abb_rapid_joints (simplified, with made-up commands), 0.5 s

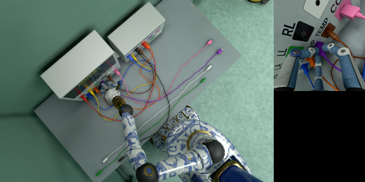R joints -68 69 -60 106 150 24 88, 678 188 64, 81 1 -58, -58 -2 -81, 14, tips 0 -9 142, 17 6 145, -18 6 145. Torso joints 563. Base. Camera 453 126 1274, 6 -5 -100, -66 -75 0
MoveAbsJ [-67.6,69.0,-60.5,105.6,149.7,23.8,88.0], v10, fine, tool0;
g_MoveTo 14.3;
Set_thumb [0.0,-8.9,141.7];
Set_index [16.6,6.4,145.5];
Set_middle [-17.9,5.7,145.4];
Set_torso [563.1];
Set_base [0.0,0.0,0.0];

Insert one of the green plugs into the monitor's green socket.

MoveAbsJ [-76.7,64.7,-64.4,117.1,150.8,28.1,84.8], v150, fine, tool0;
g_MoveTo 28.3;
Set_thumb [0.0,-21.8,146.0];
Set_index [19.9,10.9,146.3];
Set_middle [-19.5,11.5,146.2];
Set_base [-0.2,0.0,0.0];
